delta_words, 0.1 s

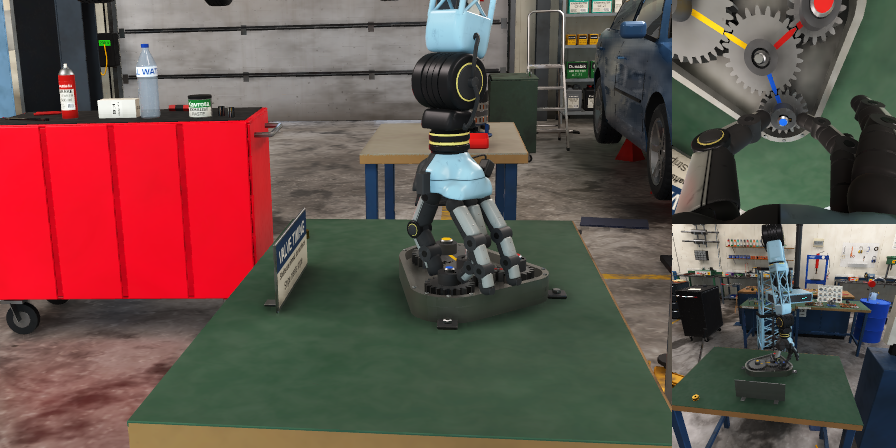R 163 374 1250, 1 100 -1, 66 -1 -75, 34, tips 0 -31 175, 30 95 176, 0 27 178, -30 96 175. Camera 446, -1 24 97, 100 3 0

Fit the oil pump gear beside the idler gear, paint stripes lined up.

R left 1 up 29 away 1 ccw 1 open 20t500489500i500517491m500511499r500519489
